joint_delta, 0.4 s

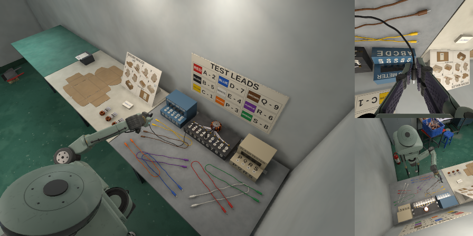R joints -101 108 70 121 -78 -71 -42, 684 307 181, 62 36 -69, -30 93 21, 11. Torso joints 599. Base. Camera 262 -396 1122, 44 46 -77, 69 -73 -4

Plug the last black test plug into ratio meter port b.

R562498561503729536748489 B500500500
